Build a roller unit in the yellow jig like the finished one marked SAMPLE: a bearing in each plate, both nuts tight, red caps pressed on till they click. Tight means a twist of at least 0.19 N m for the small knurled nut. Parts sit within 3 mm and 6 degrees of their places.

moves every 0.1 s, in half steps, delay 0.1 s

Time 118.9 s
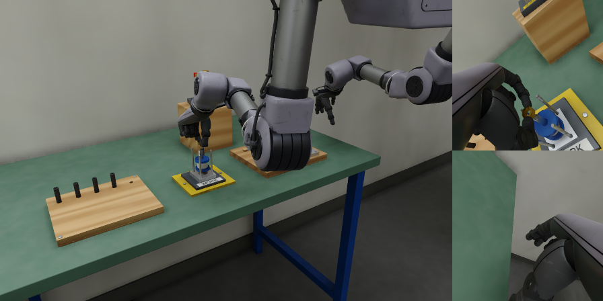C524 R591610568520597510484493598096t515488623i526605624m505606625r484606622l460602603e625558466 L476604487500600500552500414005t515468608i522440609m505455563r488458556l472461551e520565392

L500510500
L500510500
L500510500
L500510500
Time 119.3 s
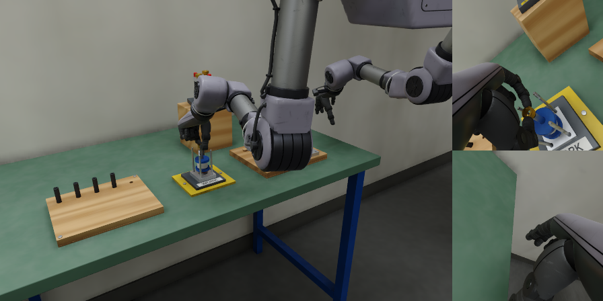C524 R591610567520597510484493598096t515488623i526605624m505606625r484606622l460602603e625558466 L476606487500600500552500414005t515468608i522440609m505455563r488458556l472461551e521565392

L500510500
L500512500i500507496m500500499r500499500l500499499
L500510500
L500510500
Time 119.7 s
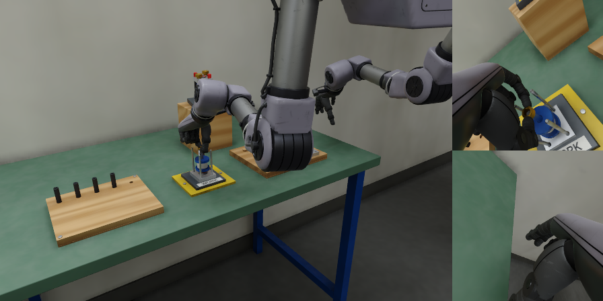C524 R591610567520597510484493598096t515488623i526605624m505606625r484606622l460602603e625558466 L476609487500600500552500414005t515468608i522441609m505455563r488457556l472460551e521565392

L500510500
L500508500
L500504500
hold
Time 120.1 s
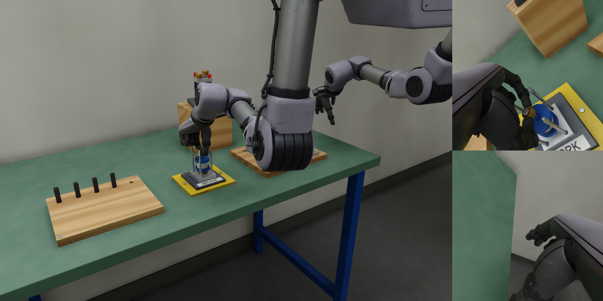C524 R591610567520597510484493598096t515488623i526605624m505606625r484606622l460602603e625558466 L476611487500600500552500414005t515468608i522441609m505455563r488457556l472460550e521565392

hold
Lt502495499i500505498
Lt501498499i500502499
Lt499500500i500499500
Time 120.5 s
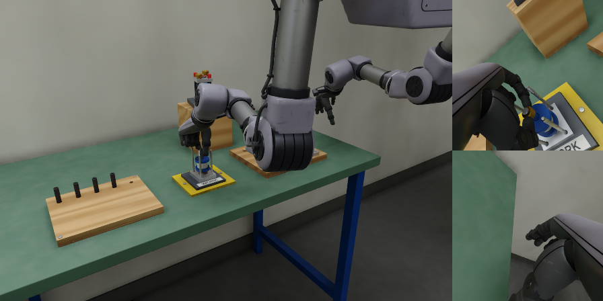C524 R591610567520597510484493598096t515488623i526605624m505606625r484606622l460602603e625558466 L476611487500600500552500414005t515468608i522440609m505455563r488457556l472460550e521565392

Lt500501500
hold
Lt500501500i500499500
Lt500502500i500498500
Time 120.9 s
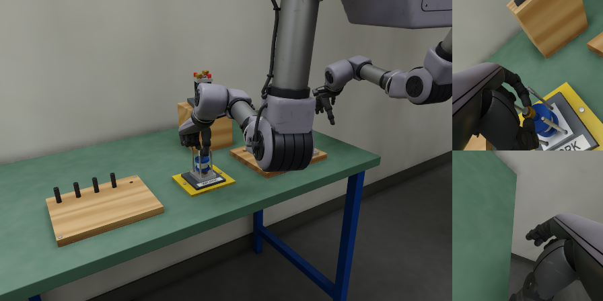C524 R591610567520597510484493598096t515488623i526605624m505606625r484606622l460602603e625558466 L476611487500600500552500415007t515469608i522439609m505455563r488457556l472460550e521565392

Lt500503499i500497499
Lt500502500i500498500m500500502r500501501l500501501
Lm500501506r500501505l500501504
Lm500502507r500503507l500501505
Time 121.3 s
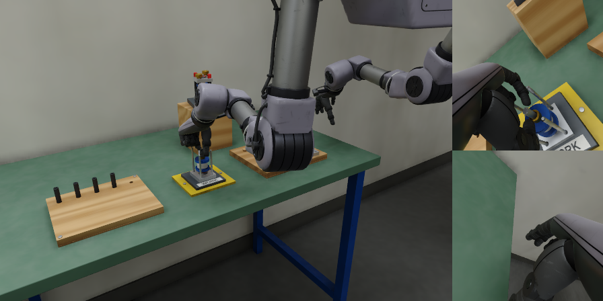C524 R591610567520597510484493598096t515488623i526605624m505606625r484606622l460602603e625558466 L476611487500600500552500415011t515472608i522436609m505455564r488457557l472460551e521565392

L500490500m500501507r500502507l500501505
L500476500m500500505r500501505l500501504
L500460500m500499504l500501504
L500448500
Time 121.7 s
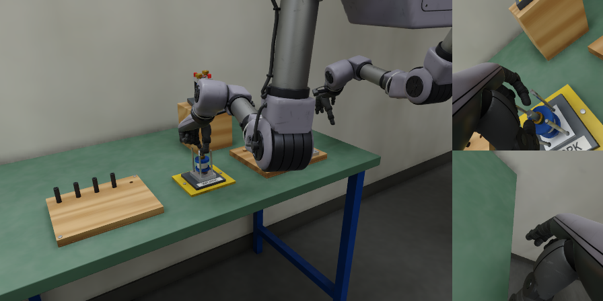C524 R591610567520597510484493598096t515488623i526605624m505606625r484606622l460602603e625558466 L476607487500600500552500415011t515472608i522436610m505457572r489460565l473462557e521565392

L499446502i500499500
L500452500
L500470500
hold
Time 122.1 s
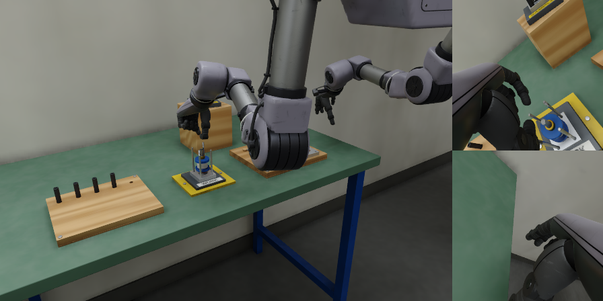C524 R591610568520597510484493598096t515488623i526605624m505606625r484606622l460602603e625558466 L476597487500600500552500415012t515472608i523435610m505456574r489460565l473462559e519565393

hold
hold
Lt500500501i500500501
Lt500504506i500493508m500500508
Lt500517515i502479516m500492529
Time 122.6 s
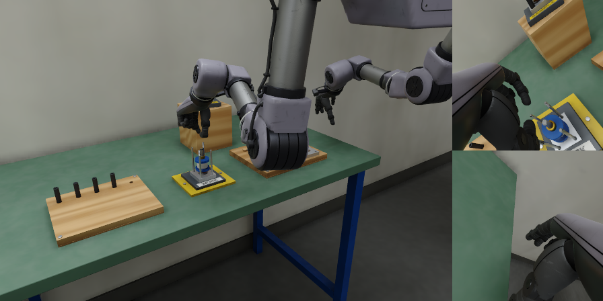C524 R591610567520597510484493598096t515488623i526605624m505606625r484606622l460602603e625558466 L476596487500600500552500414012t515472609i523435611m505456574r489460565l473462559e519565393

Lt500530515i502470514m500466546
Lt500533507i503470505m500443539
Li502484499m500449519
Lt500511498i501492498m500473502
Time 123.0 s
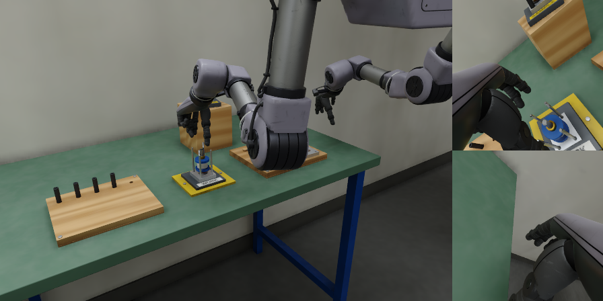C524 R591610567520597510484493598096t515488623i526605624m505606625r484606622l460602603e625558466 L476596487500600500552500414085t515506624i525399626m505412625r489460565l473462559e519565393

Lm500489499
hold
hold
L479494494t501497501i500505501m500505500
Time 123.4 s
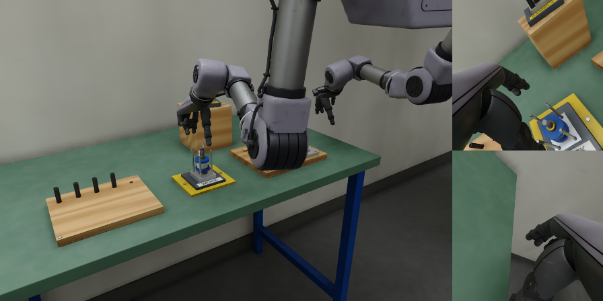C524 R591610567520597510484493598096t515488623i526605624m505606625r484606622l460602603e625558466 L476596487500600500552500414096t515512623i526395624m505394625r489460565l473462559e519565393

L453488489502500501500t500494501i499508501m500509500
L424494482t500491501i499510500m500511500
L410506479502500501500t500490501i499510500m500511501
L403512478504500501500t500490500i499510500m500511500
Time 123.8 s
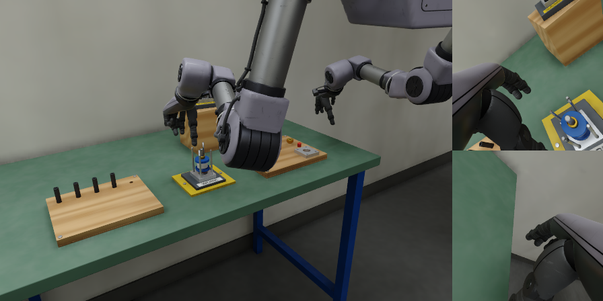C524 R591610567520598510484493598096t515488623i526605624m505606625r484606622l460602603e625558466 L464595484499600500552501414085t515504624i525405625m505404625r489460565l473462559e506562389

L402514478504500501500t500490500i499510500m500511500
L402518476504500501500t500489500i499510500m500511500
L404520477504500501500t500489500i499510500m500511500
L403524478503500503500t500489500i499510500m500511500
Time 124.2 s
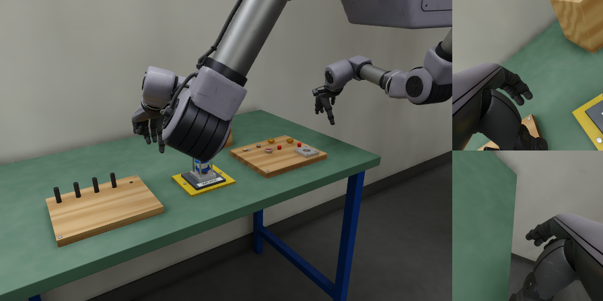C524 R591610567520598510484493598096t515488623i526605624m505606625r484606622l460602603e625558466 L443599480499600503552503414058t515491625i524418625m505419625r489460566l473462559e485552380

L403526478503500503500t500490500i499511500m500510500
L408528478506500502500t500490500m500505500
L410530479t500490500i500505500m500505500
L429532484t500500499m500502500
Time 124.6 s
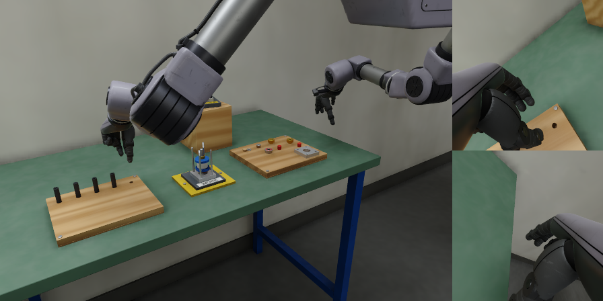C524 R591610567520598510484493598096t515488623i526605624m505606625r484606622l460602603e625558466 L422605475498600505551506414034t515478625i522430626m505429625r489460566l473462559e474543380

L455530489501500503500t500496499i500505499m500506499r500500499l500500499
L481520495t500498500i500502500m500502500r500500501l500501500
L494508498t500499500i500501500r500500501
Lt500495499i500503499m500502499r500500499l500500499
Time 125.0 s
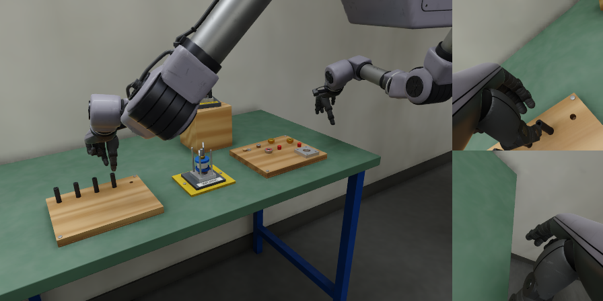C524 R591610567520597510484493598096t515488623i526605624m505606625r484606622l460602603e625558466 L413610473497600506551507414026t515474624i522434625m505434625r489460566l473463559e471543383

L500500500t500499500i500499500m500499500r500501500l500499500
L500504500t500498500i500501500m500501500r500501500
L500518500t500496500i500502500m500502500r500500499l500500499
L501532498500498500500t500501500i500499500m500499500r500499500l500500501
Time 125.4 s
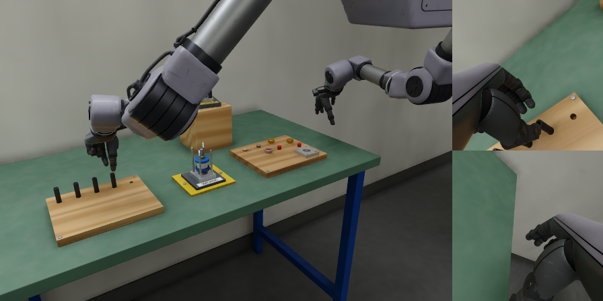C524 R591610567520597510484493598096t515488623i526605624m505606625r484606622l460602603e625558466 L413610473496600506551507414023t515472624i522435625m505434625r489460566l473462559e472543384

L501540498t500501501l500500501
L500536500r500500501l500500501
L499522502
L500506500
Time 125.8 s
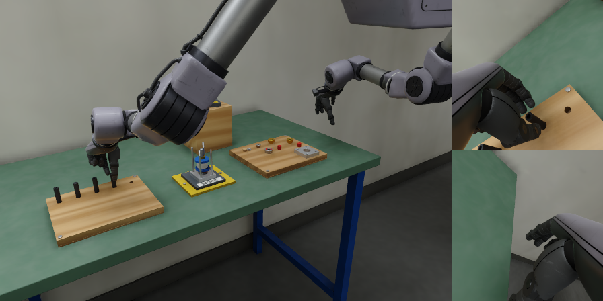C524 R591610568520597510484493598096t515488623i526605624m505606625r484606622l460602603e625558466 L413618473497600506552507415024t515472625i522433625m505433625r489460566l473462560e475547388

hold
hold
Lt500497499i500501500m500501500
Lt500494499i500504500m500504500
Lt500494500
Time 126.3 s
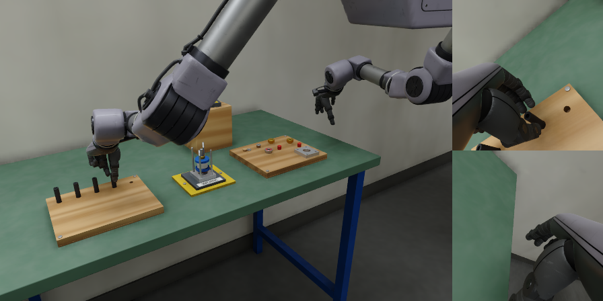C524 R591610567520597510484493598096t515488623i526605624m505606625r484606622l460602603e625558466 L413618473496600506552507415024t515472625i522434625m505433625r489460566l473462560e475547388

Li500504500m500504500
Lt500497500i500504500m500504500
Lt500496500i500504500m500504500
Lt500496500i500504500m500504500
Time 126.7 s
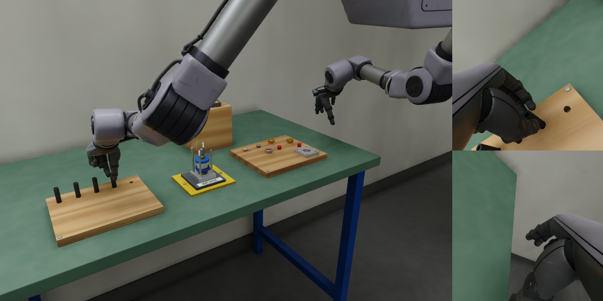C524 R591610567520597510484493598096t515488623i526605624m505606625r484606622l460602603e625558466 L413618473496600506552507415012t515466624i522439625m505439625r489460566l473462560e475547388

Lt500496500i500504500m500504500
Lt500501500m500500501
Lt501494498i500502499m500502499l500500499
Lt501487495i500504498m500504497r500500497l500500497
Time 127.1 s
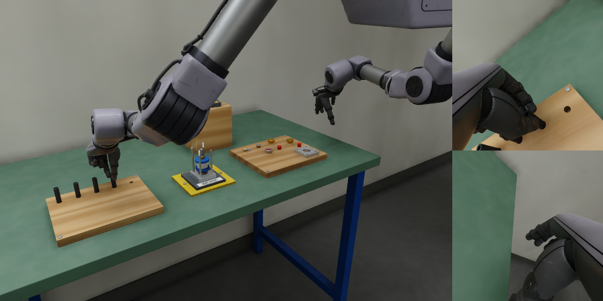C524 R591610567520597510484493598096t515488623i526605624m505606625r484606622l460602603e625558466 L413618473496600506552507415008t515464625i521442626m505442626r489460566l473462560e475547388

Lt501487496
L500498500m500504498r500500497l500500498
L500480500t501490497i500505498m500505498r500500497l500500498
L500462500t501491497l500500498
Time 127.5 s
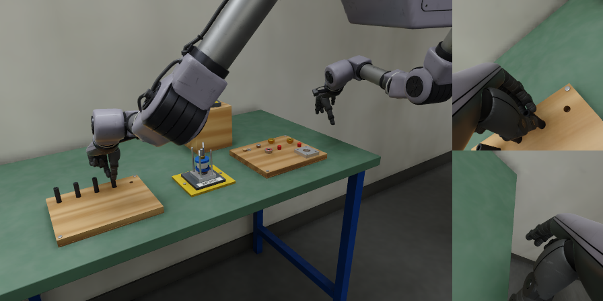C524 R591610567520597510484493598096t515488623i526605624m505606625r484606622l460602603e625558466 L413618473497600506552507415005t515462624i521442625m505441625r489460563l473462557e475547388

L500452500r500500497l500500498
L500454500
L502472501r500499497l500499498
hold
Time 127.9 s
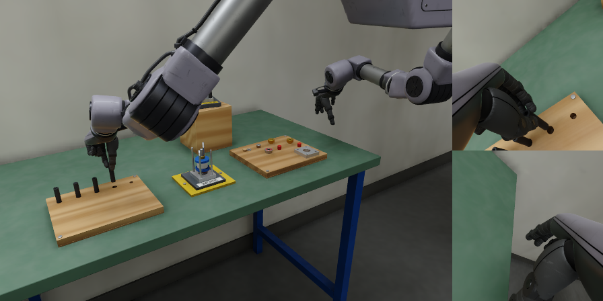C524 R591610567520598510484493598096t515488623i526605624m505606625r484606622l460602603e625558467 L413609472496600506552507415005t515462624i521442625m505441625r489460559l473462554e472543383

L502500501
Lr500499498l500499498
L502496501
L517482506500498500500
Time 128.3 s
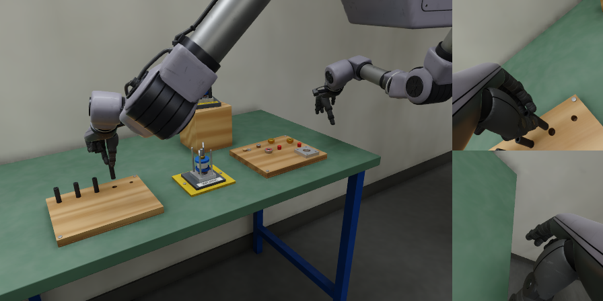C524 R591610567520597510484493598096t515488623i526605624m505606625r484606622l460602603e625558467 L414608473496600506552507415005t515462624i521442625m505441625r488459557l473461552e471542382

L540468513499494502500
L564462522499490502500
L585462530500486500500t501489496i500506498m500506497r500499500l500499500
L596462534500484500500t501488496m500507497
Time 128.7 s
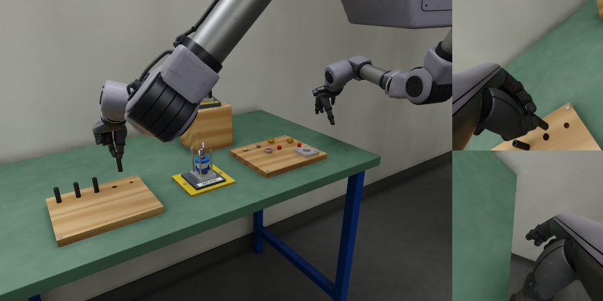C524 R591610567520598510484493598096t515488623i526605624m505606625r484606622l460602603e625558466 L421602475495600506555507417005t515462624i521442625m505441625r488458556l472460551e473543380

L597464532502484501500t501486495i499507498
L595466532502486501500
L596470534500486500500m500507497
L598472535500484500500
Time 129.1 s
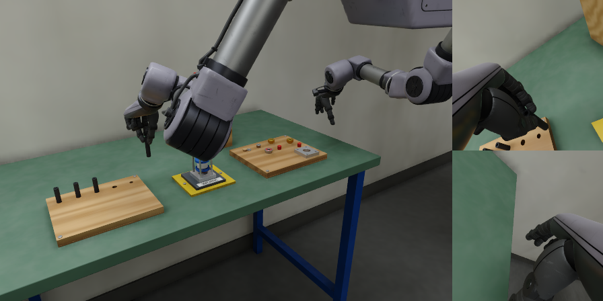C524 R591610567520597510484493598096t515488623i526605624m505606625r484606622l460602603e625558466 L442594482494600506565509424005t515461624i521442625m505442625r488457556l472460551e487554383

L600474536500484500500
L600478536500486500500
L596482534499486502500
L585490530499490502500
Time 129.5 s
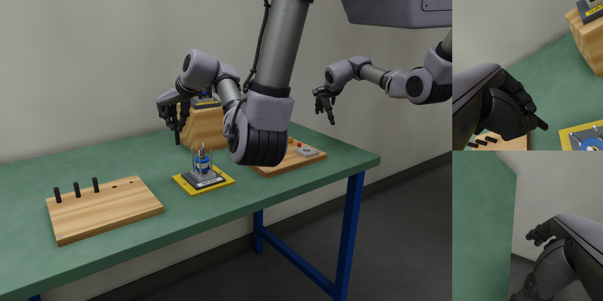C524 R591610567520597510484493598096t515488623i526605624m505606625r484606622l460602603e625558466 L463588490493600506573509433005t515461624i521442625m505442625r488457556l472460551e514565398

L570500524500494500500
L540504513500496500500
L517504506
hold
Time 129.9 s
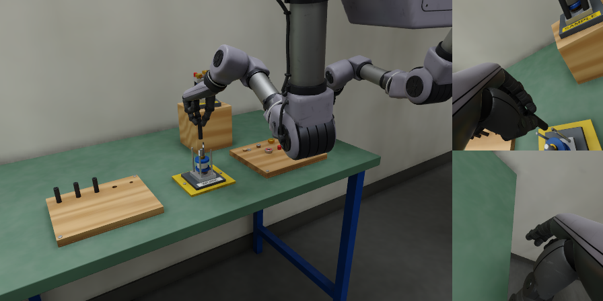C524 R591610568520597510484493598096t515488623i526605624m505606625r484606622l460602603e625558466 L478587495492599506577510437005t515461624i521442625m505442625r488457556l472460551e536565407

hold
L500500500
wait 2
L502502501
L502506501503500499500
L502510501503500497500
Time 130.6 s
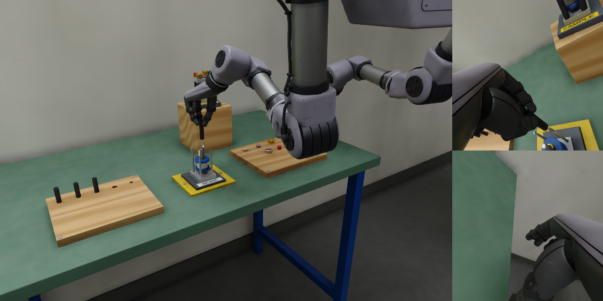C524 R591610567520597510484493598096t515488623i526605624m505606625r484606622l460602603e625558466 L478588495492599506577510438005t515461624i521442625m505442625r488457556l472460551e537565408

L501510498
L500510500
L500510500
L500510500
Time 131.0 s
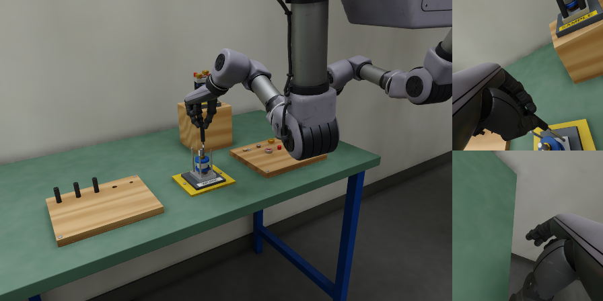C524 R591610567520597510484493598096t515488623i526605624m505606625r484606622l460602603e625558466 L479590495493600507578510438005t515461624i521442625m505442625r488457556l472460551e536565406

L500510500
L500508500
hold
hold
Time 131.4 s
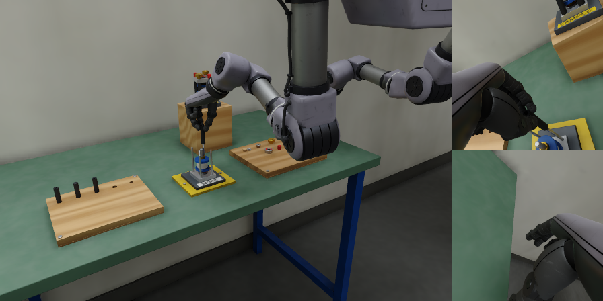C524 R591610567520597510484493598096t515488623i526605624m505606625r484606622l460602603e625558466 L479592495493600507578510438005t515461624i521442625m505442625r488457556l472460551e536565406

hold
L499518497
L499536497502500501500t502487495
L500546500
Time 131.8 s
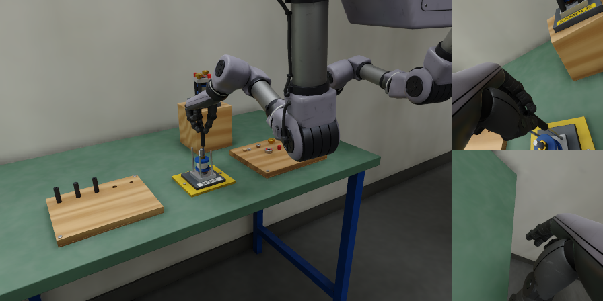C524 R591610568520597510484493598096t515488623i526605624m505606625r484606622l460602603e625558466 L479595495493599507578510438005t515461624i521442625m505442625r488457556l472460551e536565405

L500548500
L500552500
L500550500
L500544500
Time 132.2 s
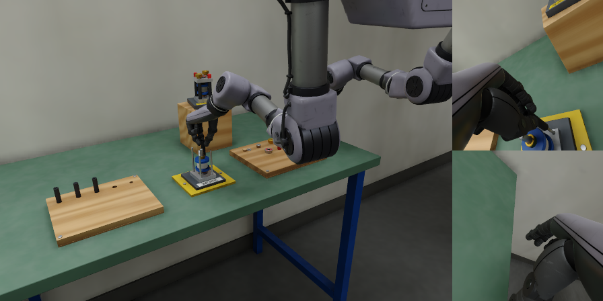C524 R591610567520597510484493598096t515488623i526605624m505606625r484606622l460602603e625558466 L479605495493599508578510438005t515461624i521442625m505442625r488457556l472460551e535566403

L500534500
L500520500
hold
hold
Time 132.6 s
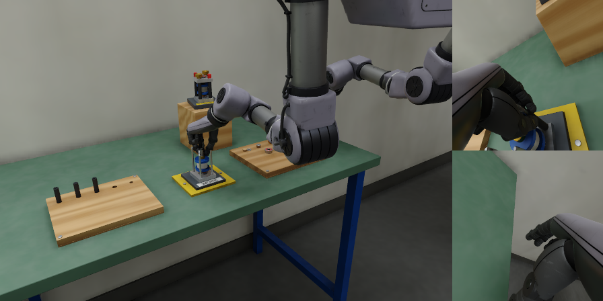C524 R591610567520597510484493598096t515488623i526605624m505606625r484606622l460602603e625558466 L479611495493599508578511438005t515461624i521442625m505442625r488457556l472460551e535566402

hold
Lt501490497i500506498m500505498
Lt500497499i500502499m500502499
Lt500501500i500499500m500499500
hold
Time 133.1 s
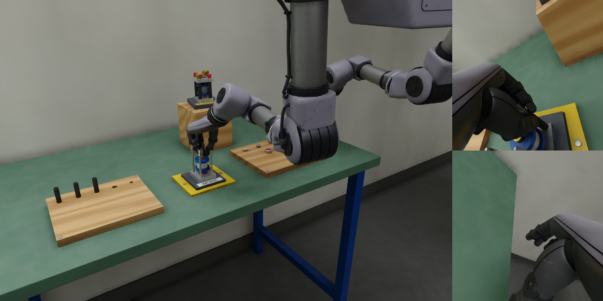C524 R591610567520597510484493598096t515488623i526605624m505606625r484606622l460602603e625558466 L479611495493599508578511438006t515463624i521442625m505442625r488457556l472460551e535566402

Li500499500m500499500
Lt500501500i500499500m500499500
Lt500503500i500497500m500497500
Lt500509500i501492500m500493500r500501503l500501502
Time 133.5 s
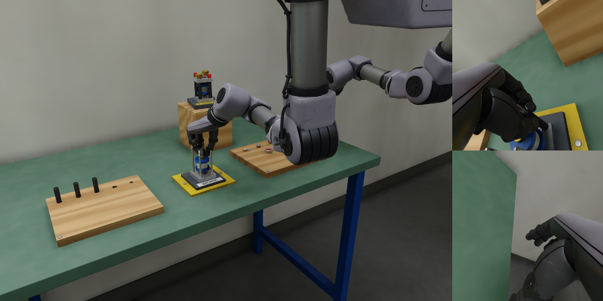C524 R591610567520597510484493598096t515488623i526605624m505606625r484606622l460602603e625558466 L479611495493599508578511438010t515464624i522440625m505440625r488457556l472460551e535566402

Li501494500r500501505l500501504
Lm500497500r500501505l500501504
Lr500501505l500501504
Lr500501505l500501504
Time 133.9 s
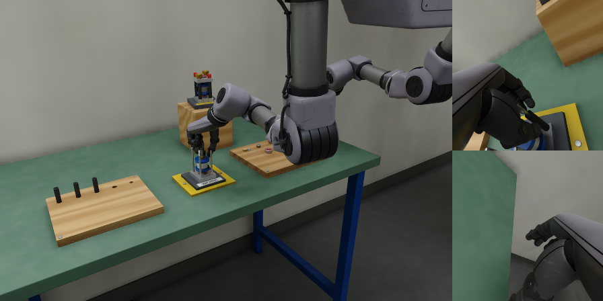C524 R591610567520597510484493598096t515488623i526605624m505606625r484606622l460602603e625558466 L479611495493599508578511438024t515472624i522434625m505433625r488458561l473461555e535566402

Lr500501504l500501503
Ll500501502
hold
L500496500
L500472500
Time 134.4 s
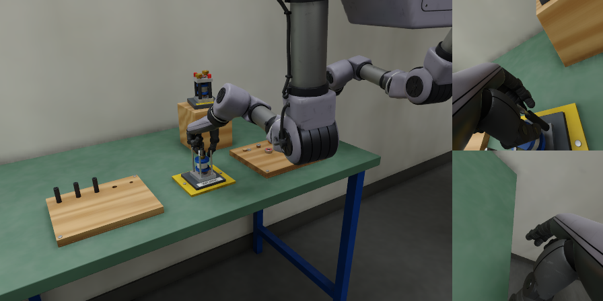C524 R591610567520597510484493598096t515488623i526605624m505606625r484606622l460602603e625558466 L479611495493599508578511438024t515473624i522434625m505434625r489460566l473462559e535566402

L496448499
L476440491500504500500
L450444481498510499500
L421466470498516499500
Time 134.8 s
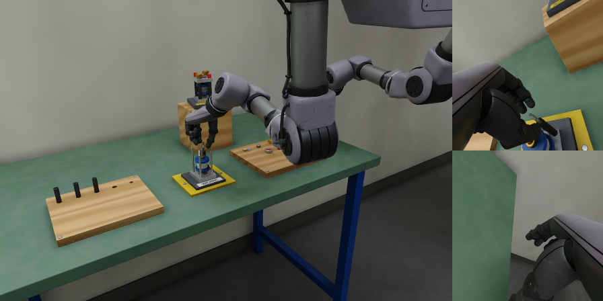C524 R591610568520597510484493598096t515488623i526605624m505606625r484606622l460602603e625558467 L477602494493599508577511437024t515473624i522434625m505434625r489460566l473462559e533566401

L406490466498522499500
L399502462498524499500
L397506461498524499500
L399508462498524499500
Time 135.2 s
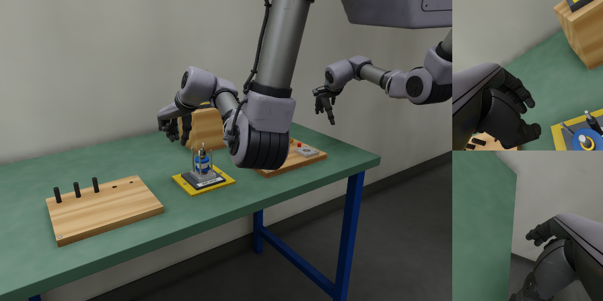C524 R591610567520598510484493598096t515488623i526605624m505606625r484606622l460602603e625558467 L458599487494600508567509426024t515473624i522434625m505434625r489460566l473462559e507563390

L401510462498524499500
L402514461501524498500
L400516460501524498500
L399516462498524499500
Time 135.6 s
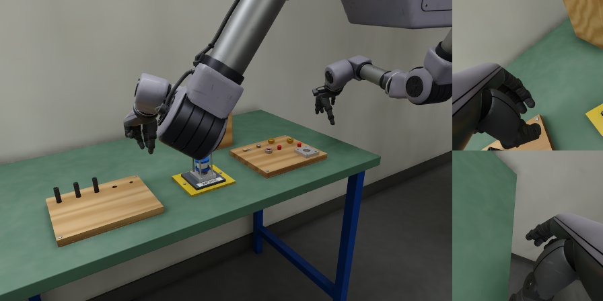C524 R591610568520598510484493598096t515488623i526605624m505606625r484606622l460602603e625558467 L436601479496600507552508415024t515473624i522434625m505434625r489460566l473462559e480548378

L401518462498524499500
L401520462500524500500
L405522464500522500500
L425526472499516502500
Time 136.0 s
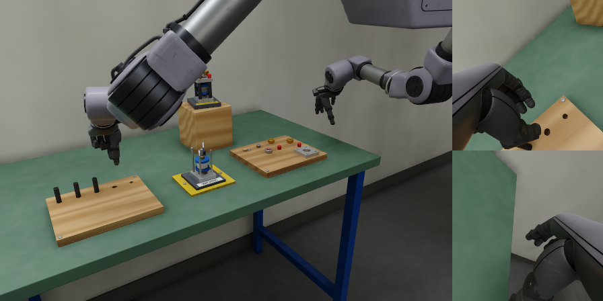C524 R591610567520597510484493598096t515488623i526605624m505606625r484606622l460602603e625558466 L415605470498600507535507407024t515473624i522434625m505434625r489460566l473462559e466535379

L451526482499508502500
L476518489
hold
L500500500500500500500
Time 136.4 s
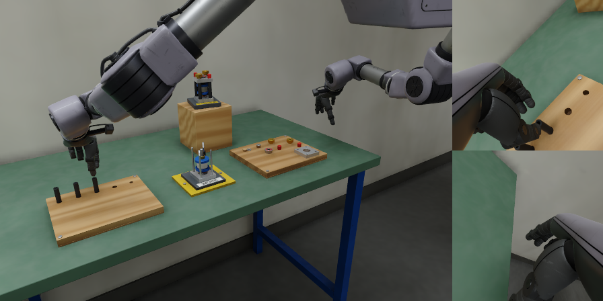C524 R591610568520597510484493598096t515488623i526605624m505606625r484606622l460602603e625558466 L403610466498600507528507404024t515473624i522434625m505434625r489460566l473462559e462534385

hold
hold
L499518502
L499536502
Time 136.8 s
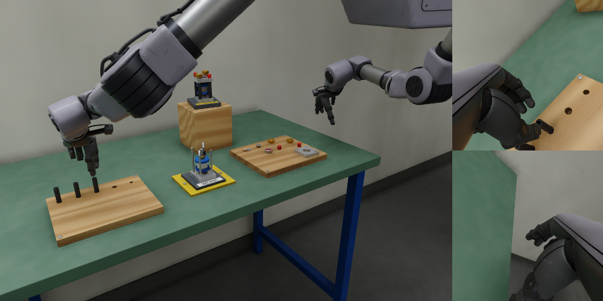C524 R591610567520597510484493598096t515488623i526605624m505606625r484606622l460602603e625558466 L403610466498600507528507404024t515473624i522434625m505434625r489460566l473462559e462534385

L501540503500502500500
L500534500
L500520500
hold
